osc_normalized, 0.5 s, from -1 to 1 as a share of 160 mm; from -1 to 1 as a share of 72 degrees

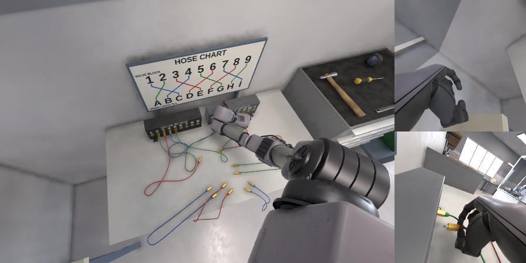R 230 -637 42, -10 -29 -95, -88 -43 22, 0, tips 13 35 108, 21 54 109, 5 45 63, -12 43 56, -28 40 51. L 407 311 296, 48 15 -86, -87 21 -45, 12, tips 16 -28 108, 23 -66 109, 5 -43 74, -11 -40 66, -27 -38 59. Base. Head -58 62. Camera 194 -55 896, 25 -40 -88, -85 -52 0

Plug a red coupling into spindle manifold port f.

[0.017, -0.017, 0.001, -0.003, -0.002, -0.004, 1.00, 0.000, 0.000, 0.000, 0.000, 0.000, 0.000, 0.000, 0.000, 0.000, 0.000, 0.000, 0.000, 0.000, 0.000, 0.000, 0.000, 0.000, 0.000, 0.000, 0.000, 0.000, 0.76, 0.000, 0.000, 0.000, 0.000, 0.000, 0.000, 0.000, 0.000, 0.000, 0.000, 0.000, 0.000, 0.000, 0.000, 0.000, 0.000, 0.000, 0.000, 0.000, 0.000]
